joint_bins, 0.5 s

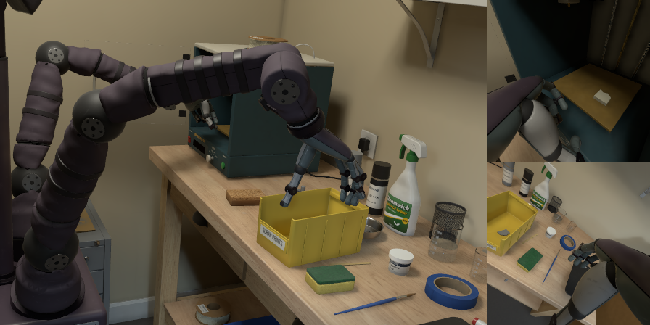R joints -4 6 -31 58 4 75 -32, 484 -550 258, 0 0 -100, 100 0 0, 114, tips 15 -24 137, 21 109 141, 4 109 141, -13 110 136, -28 111 118. L joints -3 7 -2 107 -72 36 119, 679 345 146, 52 -24 -82, -44 -90 -2, 31, tips 15 -10 123, 15 -75 124, 7 -35 80, -9 -32 70, -22 -32 63. Torso joints 350. Camera -95 -1349 628, 44 84 -31, 90 -43 10

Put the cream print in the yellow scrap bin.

128 127 128 128 128 128 128 255 128 128 128 128 128 128 128 128 128 128 128 128 128 128 128 137 184 140 55 144 141 113 68 128 128 128 128 128 128 128 128 128 128 128 128 128 128 128 128
